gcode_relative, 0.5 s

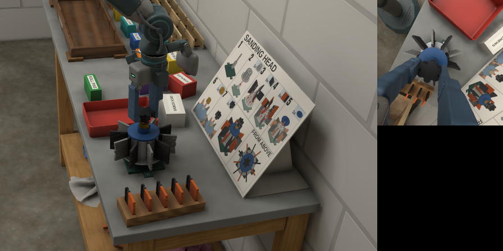R 671 -38 151, 1 -1 -100, 95 32 0, 42. Camera 291 -1296 993, 30 78 -55, 95 -31 8

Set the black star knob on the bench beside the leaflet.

G91 G1 X-17.9 Y12.5 Z0.3 A0.4 B0.2 C62.2 S32.9
